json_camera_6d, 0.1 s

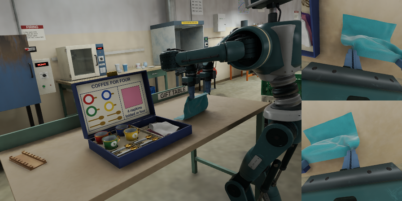R 361 -62 1378, 8 97 24, 74 -22 63, 2. L 240 -24 1274, 10 96 25, 74 -24 63, 2. Base. Camera 449, -10 -97 -24
{"right": {"position": [0.361, -0.062, 1.378], "rotation": [-0.662, -0.127, 0.738, 0.745, -0.221, 0.630], "gripper": 0.002}, "left": {"position": [0.240, -0.024, 1.274], "rotation": [-0.664, -0.127, 0.737, 0.742, -0.237, 0.627], "gripper": 0.002}, "base": [0.000, 0.000, 0.000]}

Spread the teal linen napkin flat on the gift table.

{"right": {"position": [0.376, -0.044, 1.369], "rotation": [-0.663, -0.126, 0.738, 0.744, -0.227, 0.629], "gripper": 0.000}, "left": {"position": [0.253, -0.004, 1.263], "rotation": [-0.669, -0.117, 0.734, 0.737, -0.229, 0.636], "gripper": 0.000}, "base": [0.000, 0.000, 0.000]}
